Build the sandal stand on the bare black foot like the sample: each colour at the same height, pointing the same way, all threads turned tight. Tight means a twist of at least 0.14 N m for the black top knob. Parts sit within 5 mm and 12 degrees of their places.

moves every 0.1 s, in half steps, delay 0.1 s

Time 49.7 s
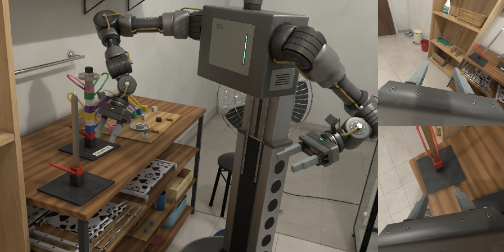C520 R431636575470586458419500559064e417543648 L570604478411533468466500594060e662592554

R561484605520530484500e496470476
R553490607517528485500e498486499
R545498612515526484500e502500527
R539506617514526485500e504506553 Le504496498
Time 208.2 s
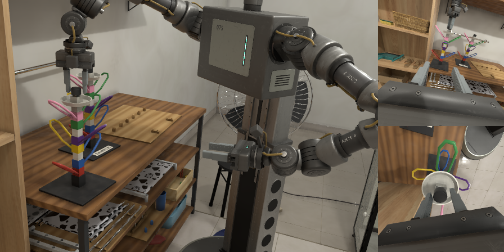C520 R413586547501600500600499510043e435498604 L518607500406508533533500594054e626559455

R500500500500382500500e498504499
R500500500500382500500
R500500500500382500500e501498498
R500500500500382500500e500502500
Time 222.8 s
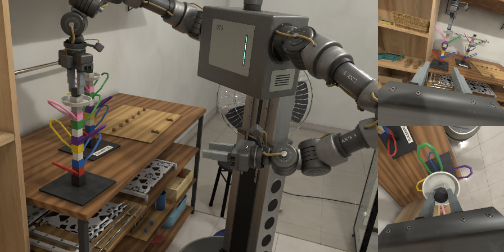C520 R413586547500600500577500436031e432503605 L518607500406508533533500594054e626559455

R500500500498592499500
R500500500500550500500
hold
hold
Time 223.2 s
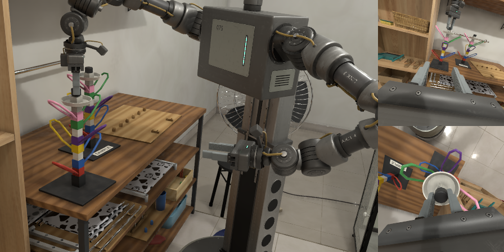C520 R413586547500600500526500403031e432504605 L518607500406508533533500594054e626559455

hold
R500500500500500500511
hold
hold
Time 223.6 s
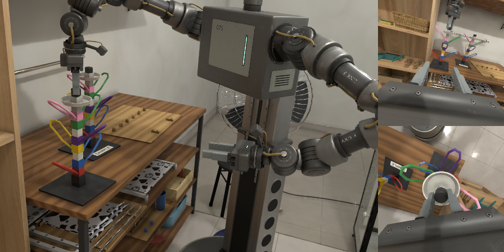C520 R413586547500600500525500403038e432505605 L518607500406508533533500594054e626559455

hold
R500500500500476500500e503490502
R500500500498434499500
R501500503500402500500
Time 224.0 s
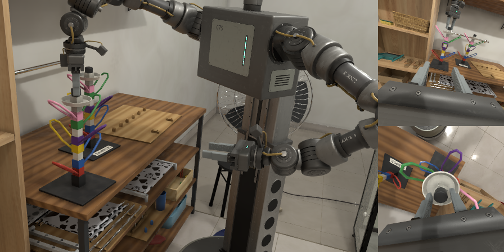C520 R413586547500600500536500407042e432504604 L518607500406508533533500594054e626559455

R499500502500390500500e513476499
R500498500500388500500
R500498500500388500500
R500498500500390500500e503492499
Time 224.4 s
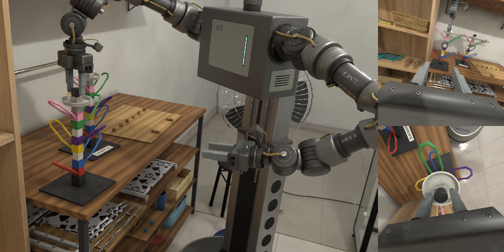C520 R413586547500600500591500458042e434500604 L518607500406508533533500594054e626559455

R500500500500388500500e499502502
R500502500500388500500
R500502500500388500500e502498501
R500498500500388500500e499500502
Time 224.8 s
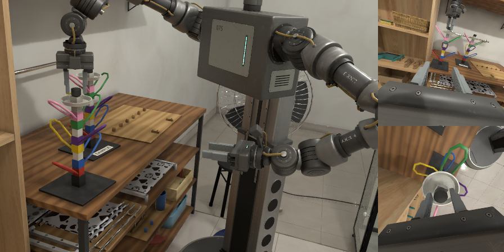C520 R413587547500600500594500534042e435498604 L518607500406508533533500594054e626559455

R502498501500388500500
R500500500500390500500e500500500
R499500502500390500500e496506502
R499500502500388500500
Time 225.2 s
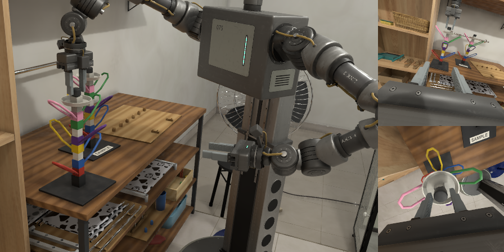C520 R413586547501600500542500591042e435498604 L518607500406508533533500594054e626559455

R500500500500388500500e500500500
R500500500500388500500
R502500501500388500500e500502500
R500498500500388500500e499504502
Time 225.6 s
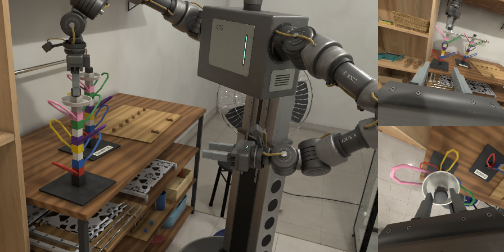C520 R413587547500600500465500594042e435498604 L518607500406508533533500594054e626559455

R500500500500390500500
R497500501500390500500e500498500
R500500500500388500500e499502502
R502500501498388499500
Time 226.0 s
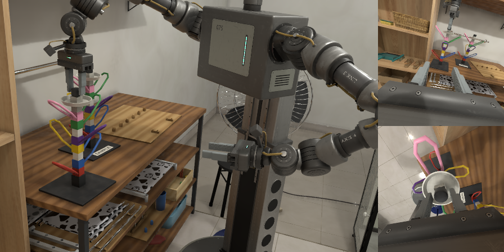C520 R413586547500600501409500542042e435498603 L518607500406508533533500594054e626559455

R500500500500388500500e500500500
R500498500500388500500e497504501
R500500500500388500500
R499500502500388500500e500500500
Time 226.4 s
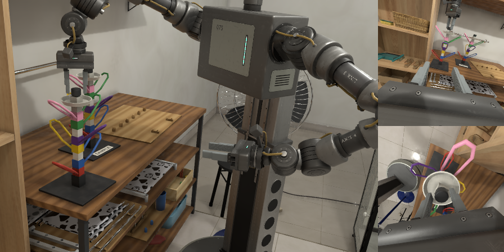C520 R413586547500600500406500465042e435498604 L518607500406508533533500594054e626559455

R500500500500388500500
R502500501500390500500
R500500500500390500500
R502500501500414500500
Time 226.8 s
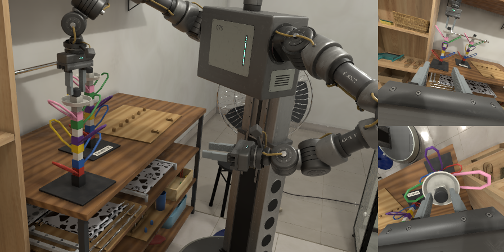C520 R413586547500600500458500409042e436497604 L518607500406508533533500594054e626559455

R500498500500454500500
R499500502500486500500
hold
hold
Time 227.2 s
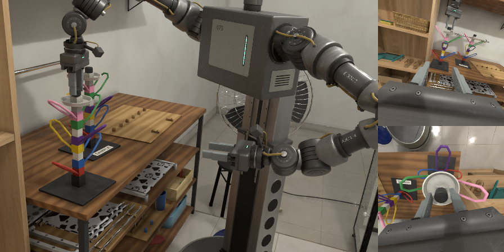C520 R413586547500600500487500401042e437494603 L518607500406508533533500594054e626559455

R500500500500500500494
hold
hold
R502500501500500500494
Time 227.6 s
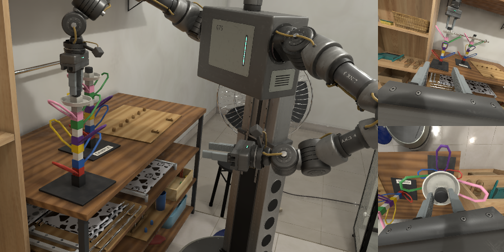C520 R413587547500600500487500401036e437494603 L518607500406508533533500594054e626559455

hold
R500500500500502500494
hold
hold
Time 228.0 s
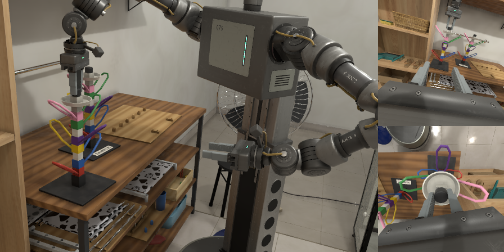C520 R413587547500600500487500401031e437494603 L518607500406508533533500594054e626559455

R500500500500502500500
R500500500500514500500
R500502500500534500500
R500502500500568500500
R501502503500598500500
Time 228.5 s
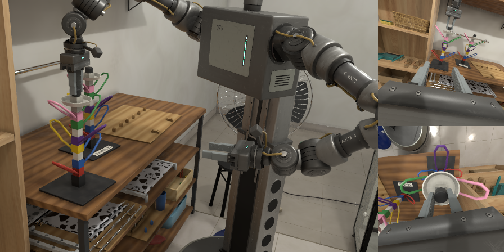C520 R413587547500600500476500403031e437495603 L518607500406508533533500594054e626559455

R499502502500614500500
R499502502500616500500
R500502500501618498500
R500502500500618500500
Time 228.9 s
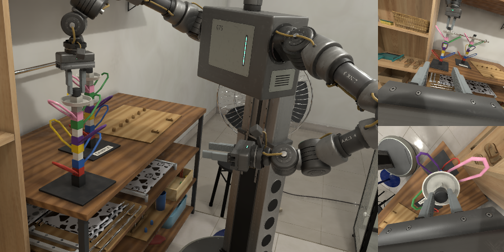C520 R413587547500600500417500444031e434500604 L518607500406508533533500594054e626559455

R502502501500618500500e494512501
R502502501500616500500e500500500
R502502501500616500500
R500502500501618498500e500502500
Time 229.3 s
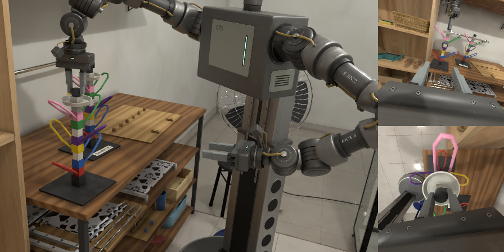C520 R413587547500600500403500523031e433502604 L518607500406508533533500594054e626559455

R499502502501618498500e500500500
R500502500501618498500e502498501
R500502500500616500500e499502502
R500502500500616500500e499504502
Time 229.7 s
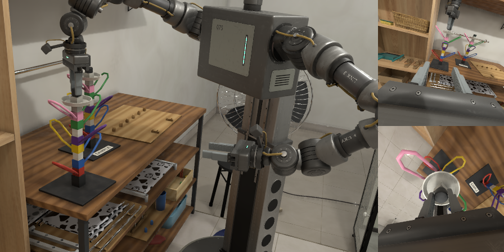C520 R413587547501600500451500587031e432503604 L518607500406508533533500594054e626559455

R500500500500616500500e499500502
R500500500500616500500e499500502
R500500500500616500500e500500500
R500500500500618500500e500500500
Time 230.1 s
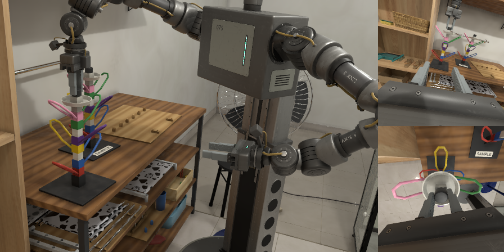C520 R413587547500600500530500595031e432503605 L518607500406508533533500594054e626559455

R500500500500618500500e500500500
R500500500500618500500e500500500
R500500500501616498500e500502500
R500500500501616498500e501500498
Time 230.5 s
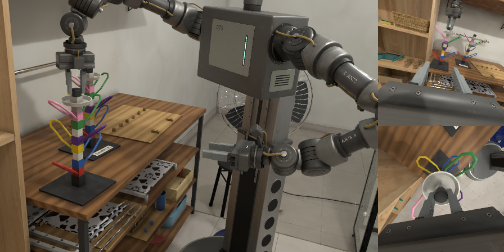C520 R413587547500600499590500543031e432503605 L518607500406508533533500594054e626559455

R502500501500618500500e501498498
R502500501500616500500e500502500
R502500501501616498500e501500498
R499500502501618498500
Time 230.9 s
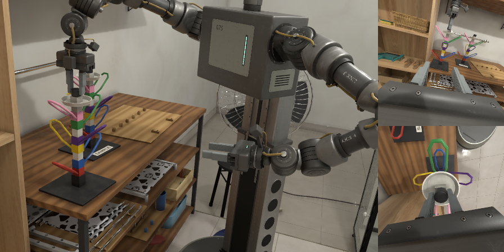C520 R413587547499600500593500463031e432503605 L518607500406508533533500594054e626559455

R500500500500618500500e496510500
R500500500500610500500e499504502
R502500501500570500500
R502500501500528500500
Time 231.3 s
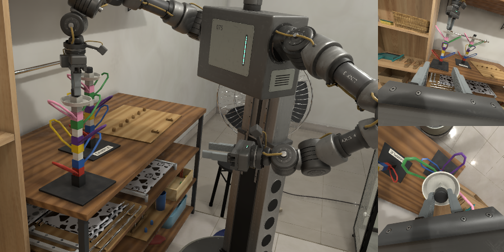C520 R413587547500600500537500407031e432504605 L518607500406508533533500594054e626559455

hold
R499500502
hold
hold
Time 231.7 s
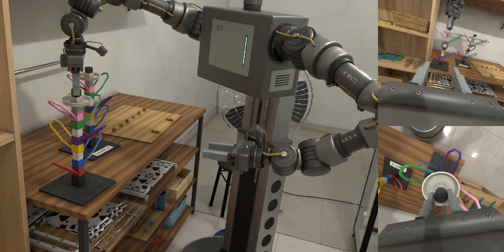C520 R413587547500600500525500403031e432504605 L518607500406508533533500594054e626559455

R500500500500500500511
hold
hold
hold
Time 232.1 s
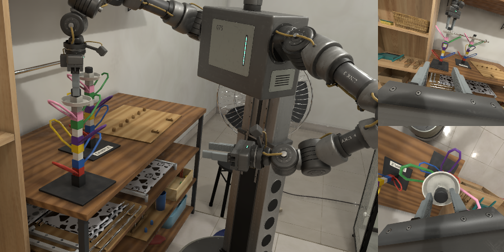C520 R413587547500600500525500403042e432504605 L518607500406508533533500594054e626559455

R502500501500494500500
R502500501500458500500
R500498500500418500500e508482498
R500498500500396500500
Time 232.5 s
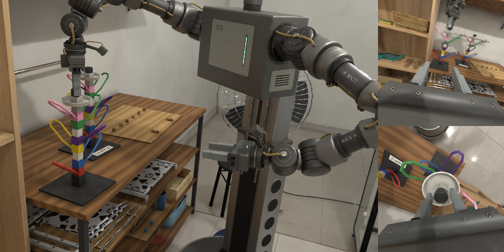C520 R413587547500600500543500410042e432504605 L518607500406508533533500594054e626559455

R500498500500394500500e514474497
R500500500500394500500
R500500500500392500500e506488499
R499500502500392500500e499500502
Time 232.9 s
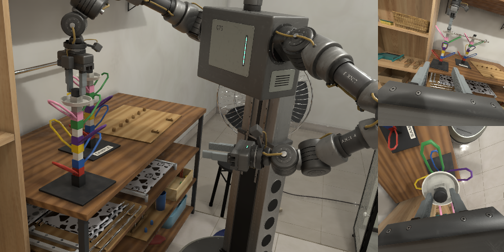C520 R413587547500600500593500463042e434499604 L518607500406508533533500594054e626559455

R500500500500392500500
R499500502500392500500e500502500
R502498501500392500500
R500500500500392500500e497504501
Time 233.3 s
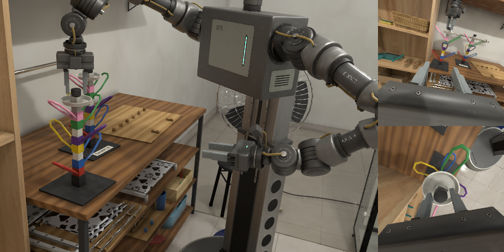C520 R413587548500600500593500538042e434499604 L518607500406508533533500594054e626559455

R500500500500392500500
R500502500500392500500e500500500
R500500500500392500500e500502500
R500498500500392500500
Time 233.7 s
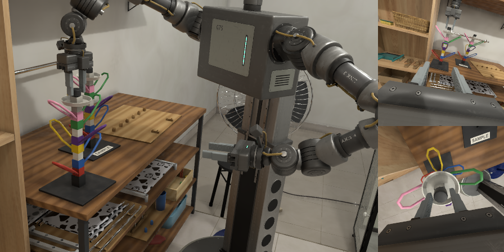C520 R413587547501600500541500591042e435498604 L518607500406508533533500594054e626559455

R500498500500392500500e500500500
R500500500500394500500e497504501
R499502502500394500500
R499500502500392500500e500500500
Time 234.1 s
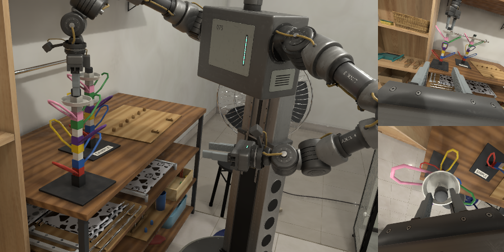C520 R413587547501600500468500595042e434499604 L518607500406508533533500594054e626559455

R500498500500398500500
R502500501500434500500
R500500500
hold
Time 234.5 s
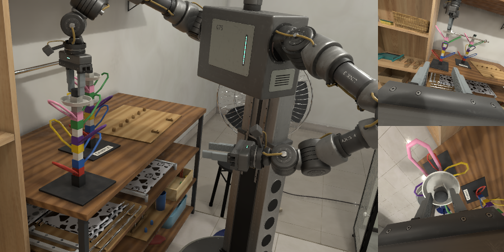C520 R413587548500600501421500561042e435498603 L518607500406508533533500594054e626559455

hold
hold
R502500501500500500494
hold
hold
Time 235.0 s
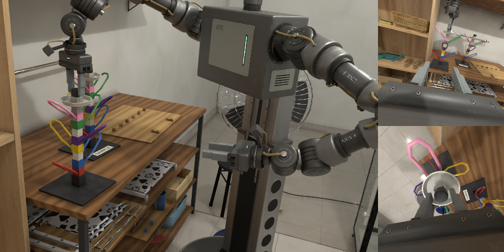C520 R413587548500600501421500561038e435498603 L518607500406508533533500594054e626559455

R500498500500500500494
hold
R500500500500500500494
hold
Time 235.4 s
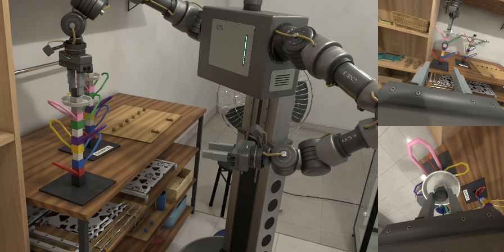C520 R413587547500600501421500561031e435498603 L518607500406508533533500594054e626559455

hold
R500500500500508500500
R500500500500524500500
R500500500500552500500
R499500502500584500500
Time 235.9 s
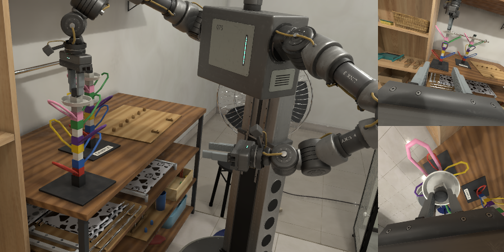C520 R413587547500600501425500566031e435498603 L518607500406508533533500594054e626559455

R499500502500604500500
R499500502500612500500
R500500500500614500500e496510502
R500500500500616500500e500500500
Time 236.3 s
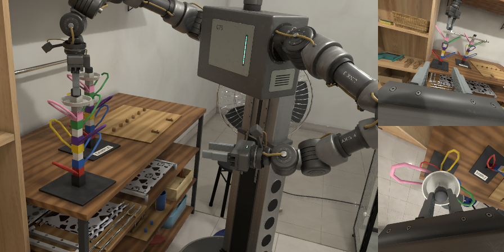C520 R413587547501600500482500598031e432503605 L518607500406508533533500594054e626559455

R502500501500616500500e501498498
R500500500500616500500e500498500
R500500500501616498500
R499500502501614498500e501500498
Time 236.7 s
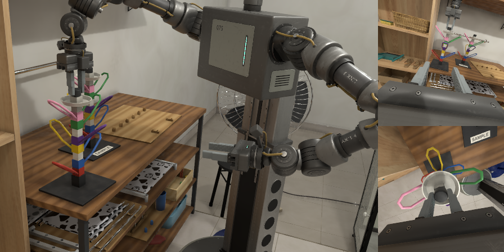C520 R413587547500600499559500580031e432503605 L518607500406508533533500594054e626559455

R501500503501614498500e503494499
R501500503503616499500e502498501
R502500501503594499500
R502500501500552500500
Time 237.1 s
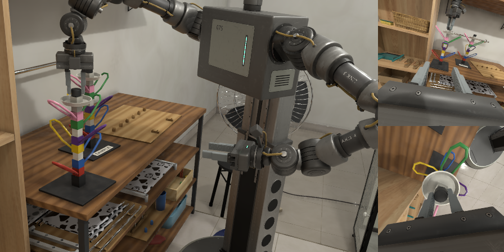C520 R413587547500600500599500514031e432503605 L518607499406508533533500594054e626559455

R502500501500518500504
hold
hold
hold
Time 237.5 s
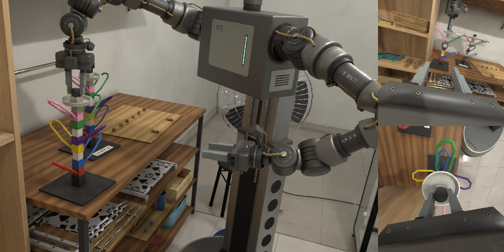C520 R413587547500600500600500492031e432504605 L518607500406508533533500594054e626559455

hold
R502500501500530500500e504490500
R502500501500560500500
R502500501500574500500e503496499
R500500500498570499500
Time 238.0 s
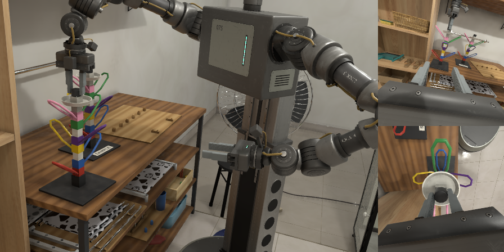C520 R413587548500600500596500473031e432503605 L518607500406508533533500594054e626559455

R500500500500548500500e501498498
hold
hold
R500500500500502500504
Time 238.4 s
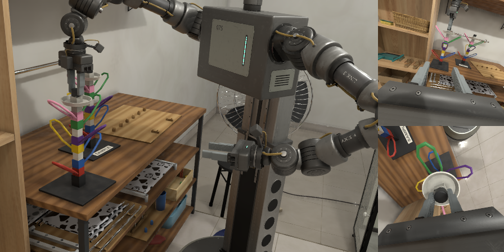C520 R413587547500600500583500444031e432502605 L518607500406508533533500594054e626559455

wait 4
R500500500500502500529
hold
hold
hold
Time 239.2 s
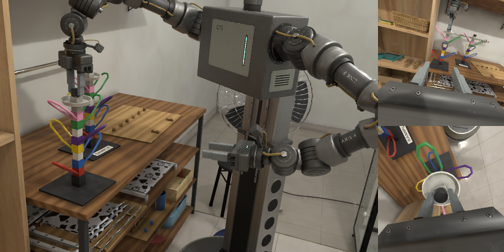C520 R413587547500600500582500443042e432503605 L518607500406508533533500594054e626559455

hold
hold
R502484501
R502458501
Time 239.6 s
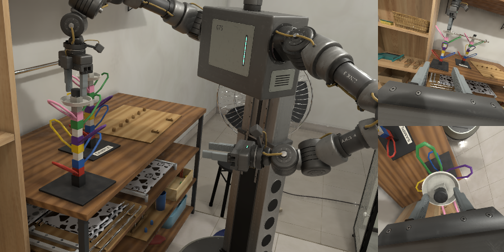C520 R413587547500600500582500443060e432503605 L518607500406508533533500594054e626559455

R506428506e521448508
R515410514e529428518
R526404526e527424532
R537410535e527424543
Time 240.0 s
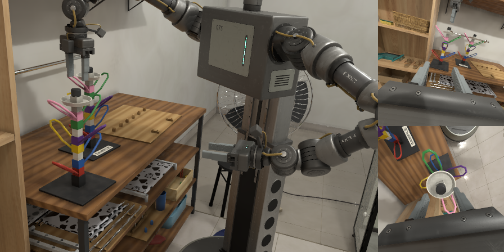C520 R415572549500600500582500443060e436493607 L518607499406508533533500594054e626559455

R536426537e524436544
R527444532e519454533
R517464518e512474522
R507484507
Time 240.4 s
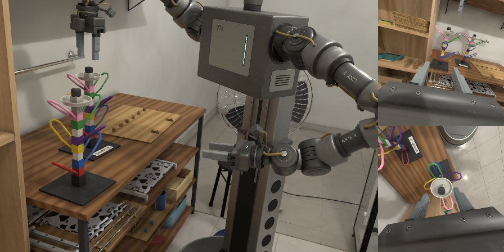C520 R421558556499600500582500443060e440480615 L518607500406508533533500594054e626559455

hold
hold
hold
hold
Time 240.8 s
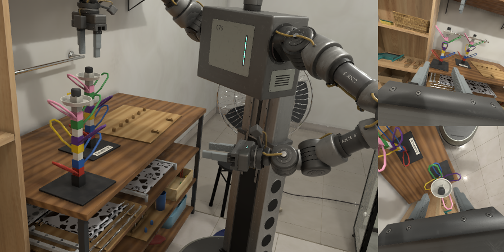C520 R422557556500600500582500443060e441479616 L518607499406508533533500594054e626559455

hold
hold
hold
hold
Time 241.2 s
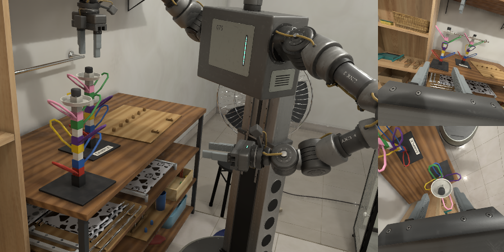C520 R422557556500600500582500443060e441479616 L518607500406508533533500594054e626559455

hold
hold
hold
hold
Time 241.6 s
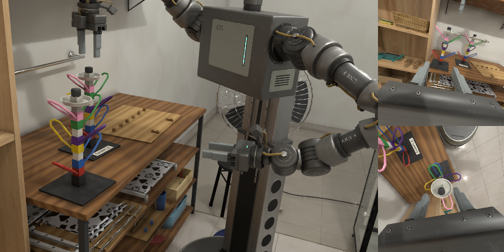C520 R422557556500600500582500443060e441479616 L518607500406508533533500594054e626559455

done
